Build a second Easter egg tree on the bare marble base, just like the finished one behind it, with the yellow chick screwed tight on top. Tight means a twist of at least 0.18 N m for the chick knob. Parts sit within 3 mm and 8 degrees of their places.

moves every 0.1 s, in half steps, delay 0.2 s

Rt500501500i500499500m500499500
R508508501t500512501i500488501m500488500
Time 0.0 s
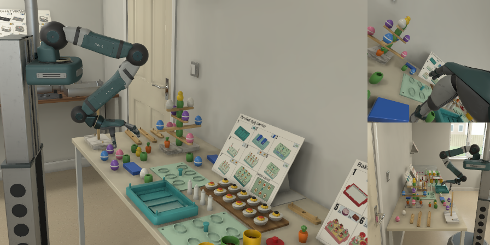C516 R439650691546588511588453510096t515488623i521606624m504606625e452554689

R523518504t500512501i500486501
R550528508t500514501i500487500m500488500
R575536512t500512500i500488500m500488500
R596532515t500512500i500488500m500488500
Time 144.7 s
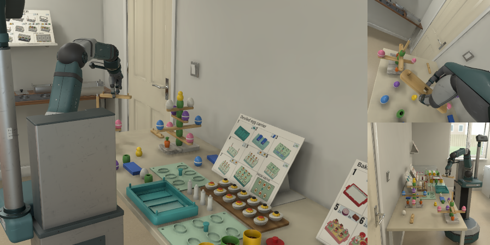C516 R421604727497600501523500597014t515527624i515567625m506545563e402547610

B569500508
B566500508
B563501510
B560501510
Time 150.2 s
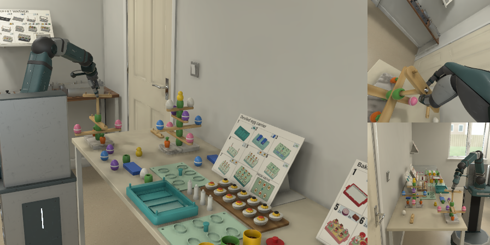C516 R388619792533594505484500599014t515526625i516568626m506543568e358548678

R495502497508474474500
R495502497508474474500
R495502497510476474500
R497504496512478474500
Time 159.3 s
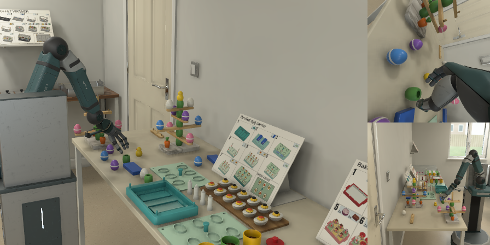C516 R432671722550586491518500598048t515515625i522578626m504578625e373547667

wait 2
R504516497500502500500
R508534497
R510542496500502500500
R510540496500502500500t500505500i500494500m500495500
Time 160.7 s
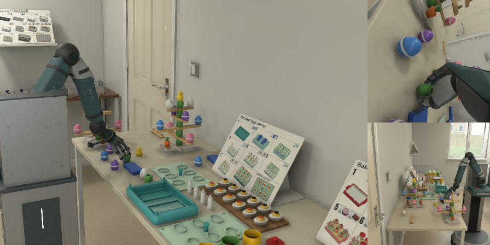C516 R434683721549586490521500598031t515522625i522569626m504568626e382554675

R500498500t501513498i499492498m500499499
R500480500
R498458502i500492498m500498498
R488436516500496500500
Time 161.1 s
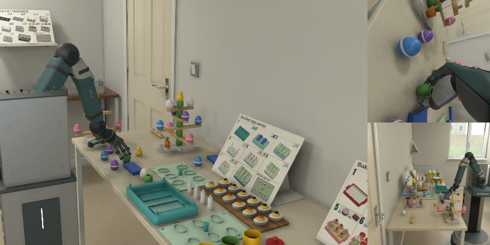C516 R434682721549586489521500598029t515523624i521568626m504567626e382554675

R477424534500490500500m500497499
R466420554500484500500t501512498
R458420565500482500500i499491498
R454422570500482500500t501514497
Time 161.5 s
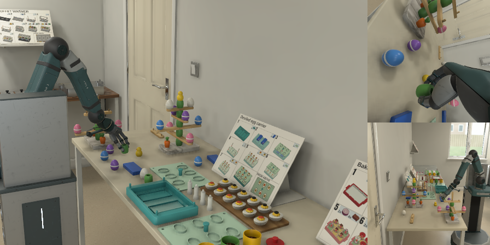C516 R431668726550586492516500599029t515523624i521568626m504567625e373547668

R453424572500482500500t501515497i499490498m500496499
R453422572500482500500i500489497
R451422573500482500500
R451424573500482500500
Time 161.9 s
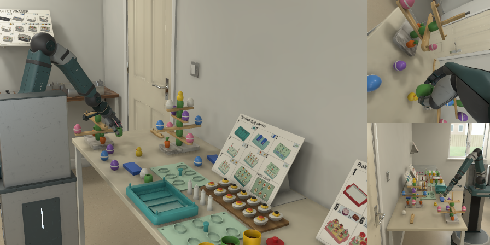C516 R422652741551586499502500600029t515524624i521568626m504568625e363543662

R451426575500482500500
R449424575500484502500
R449424573502484502500
R449426573502484500500
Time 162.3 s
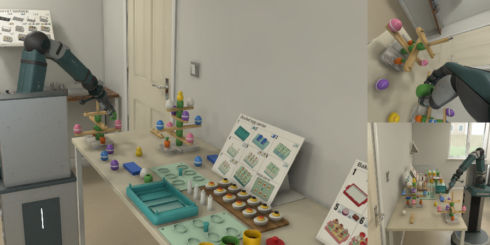C516 R412635756551586505489500599029t515523625i522567626m504567625e358542659

R451426575500484500500
R449430575500486500500
R445436577500486502500
R441450578502484500500
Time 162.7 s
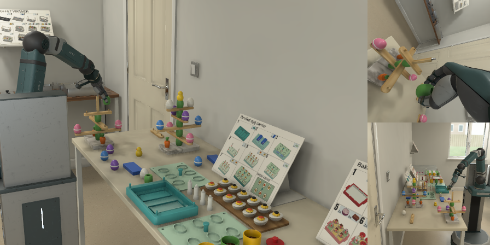C516 R402619772549586511478500597029t515523625i522567626m504567625e356542660

R440466578502484500500
R449486563500488500500
R464502542500492500500
R481506521
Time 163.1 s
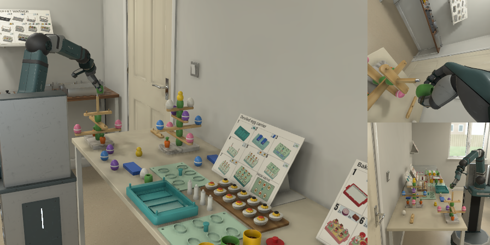C516 R390610788548586516467500594029t515523625i522567626m504567625e356544668

R491502506
R496500501
R498500500502500500500
hold
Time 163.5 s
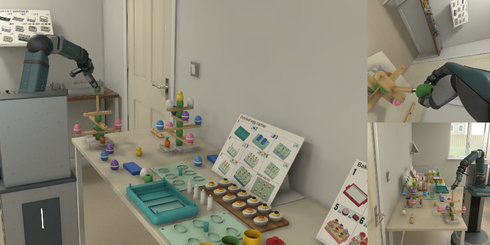C516 R387610792547586518465500594029t515523625i522567626m504567625e356546673

hold
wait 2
R500502498
R502506498
R502516498
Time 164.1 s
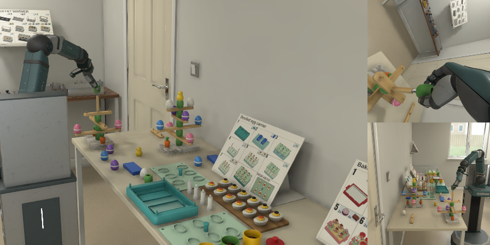C516 R387611792547586518465500594029t515523625i522567626m504567625e356545672

R500526500
R500532500
R500536500
R500552500
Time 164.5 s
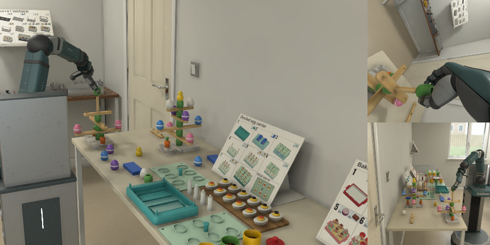C516 R387615792547586518465500594029t515523625i522567626m504567625e356546673

R500568500
R500578500
R500576500
R500558500
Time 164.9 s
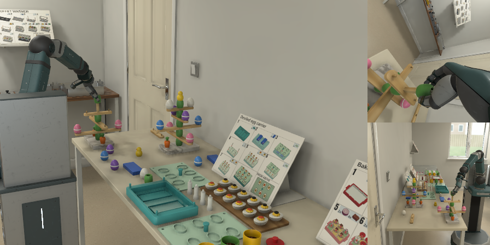C516 R387627792547586518465500594029t515523625i522567626m504567625e356547676

R500536500
R500516500
hold
hold
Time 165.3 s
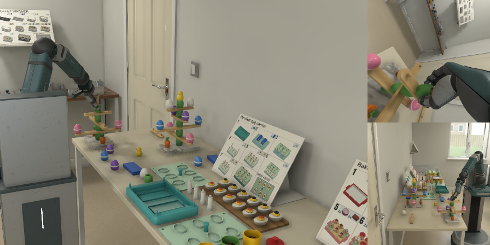C516 R387638792547586518465500594029t515523625i522567626m504567625e358549680

hold
hold
R498502500t503515497i499489497
hold
hold
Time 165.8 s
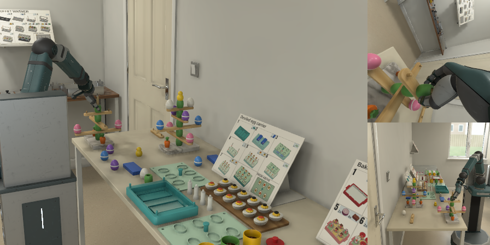C516 R387638792547586518465500594029t514523625i522567626m504567625e358549681

R500500500
hold
hold
R500500500t501507499i499495499m500498500
R500498500t499500500i500499500m500500501
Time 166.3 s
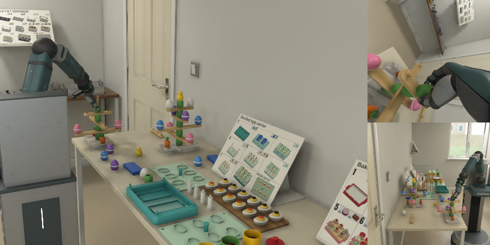C516 R387638792547586518465500594029t515523625i522567626m504567625e358549681

Rt500498500i500502500m500502500
Rt500496500i500504500m500504500
Rt500491499i500511499m500511499
R500498500t500493499m500509499
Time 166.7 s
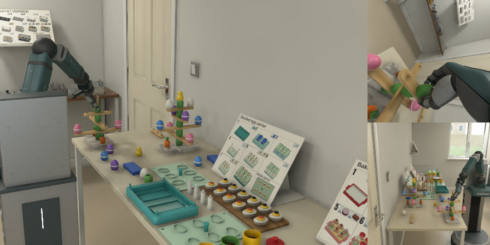C516 R387638792547586518465500594033t515521625i521569626m504568626e358549681

R496484499t500497500i500506500
R489466496t500499500i500502500m500503500
R483454493500498502500
R477454485
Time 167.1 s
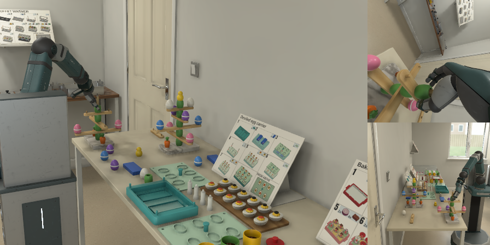C516 R386636792547586518465499594049t515514624i521579625m504578625e357549680

R469474470499502506500
R466500453500508512500
R483522432502514514500
R505538416500518514500
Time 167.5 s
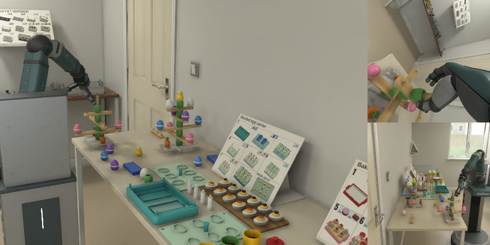C516 R381629787544588518465498594050t515514624i521579625m504579625e355546673

R524548411498522512500
R535556415498522511500
R544562422498524511500
R547566424498524511500
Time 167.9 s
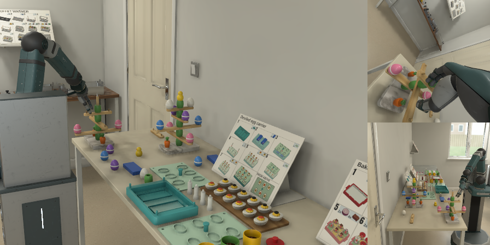C516 R382637769538592513479495598050t515514624i521579625m504579625e354542663

R547566426497524509500
R549566425495524509500
R551566423495524507500
R549566423497524507500
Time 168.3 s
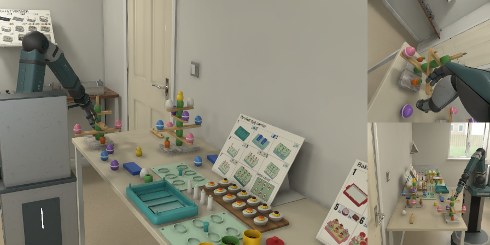C516 R391651753533594505497495600050t515514624i521579625m504579625e355542661

R547566426497524507500
R546562432497524507500
R538548445497518505500
R526532461498512502500
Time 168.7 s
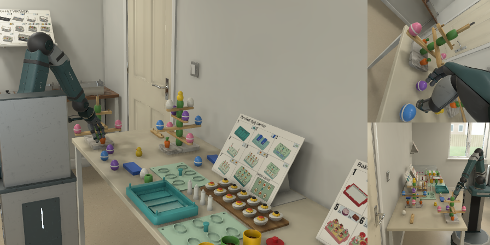C516 R400666737528596498515498599050t515514624i521579625m504579625e360543663

R515516477498506500500
hold
hold
hold
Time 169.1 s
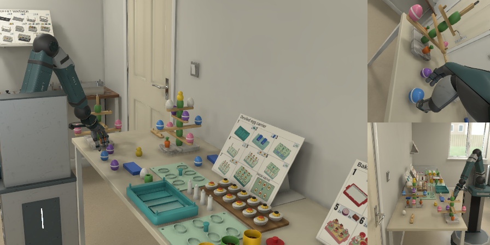C516 R405672730526596494523499597050t515514624i521579625m504579625e364544666

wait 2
R502516500
R506532499500502500500
R508540499
R506538497500502500500t500506500i500495500m501495500
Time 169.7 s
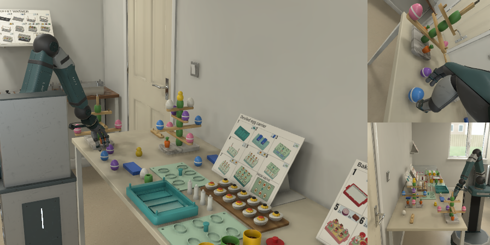C516 R405673730526596494523500597050t515514624i521579625m504579625e365545667

R504534497
R504528499i500495500m500495500
R504516499t500504500i500495500m500495500
Rt500504500i500495500m500495500
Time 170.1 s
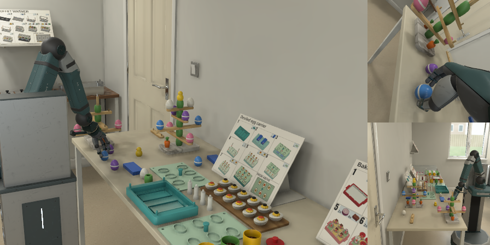C516 R406681730526596494524500597042t515518624i521575625m504576625e370549674

Rt500504500i500495500m500495500
Rt500499500i499500500m500495500
Rt501503500i500498500m500499500
Rt501509498i500495499m500499499
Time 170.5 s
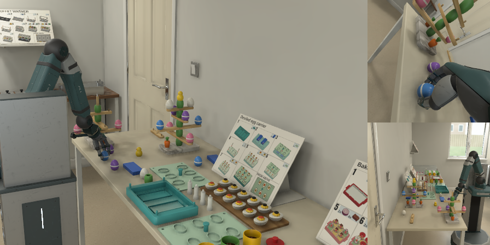C516 R407683729526596494525500597034t515521624i521571626m504571625e371550676

R500498500t501515497i500492498m500498498
R500482500m500497498
R496462503i499491498m500495499
R484442515500494500500
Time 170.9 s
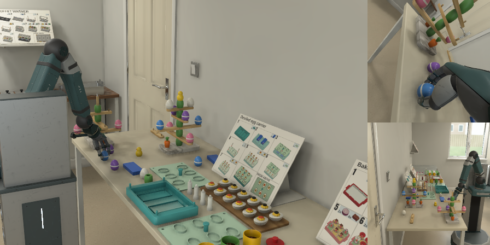C516 R407683729526596494524500597033t515522624i521570625m504570625e371550676

R469430533500488500500
R454430552500484500500
R443436564500480500500
R438438571500478500500
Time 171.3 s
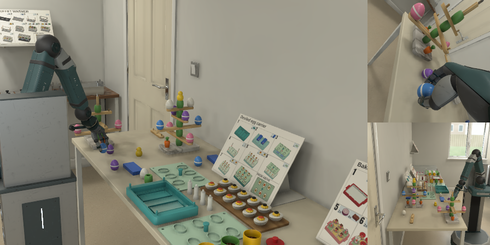C516 R403671733526596495520500598032t515522624i521570625m504570625e364545667

R434438571500478500500
R434438571500480502500
R434438571500480502500
R432440571500480500500
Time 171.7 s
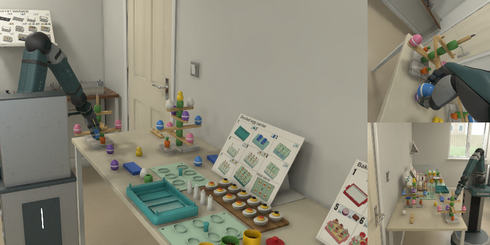C516 R392658747527596499505500600032t515522624i521570625m504570625e357542662

R430440572500480500500
R431442574500482502500
R433448577500484502500
R442458584502486502500
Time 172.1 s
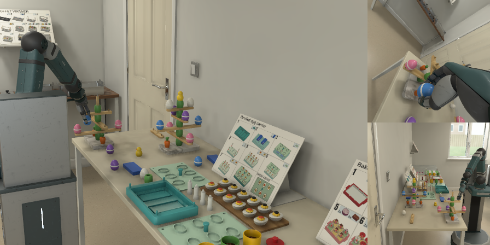C516 R378645762527596502490500600032t515522624i521570625m504570625e353542662

R452468595502488500500
R472486602500492500500
R489504607500496500500
R507522606
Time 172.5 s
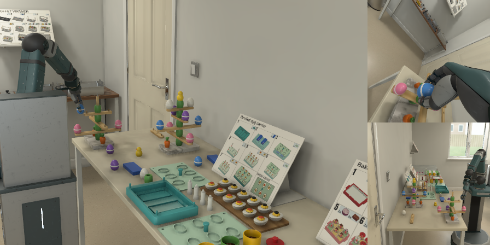C516 R367635780526596505480500598032t515522624i521570625m504570625e352545671

R522534602502502500500
R531540596504504499500
R534540588504504499500
R527532567502504500500
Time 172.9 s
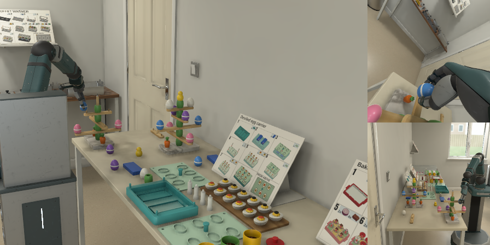C516 R367639802526597505478501598032t515522624i521570625m504570625e354555690

R519524546
R512512522
R505504507
hold
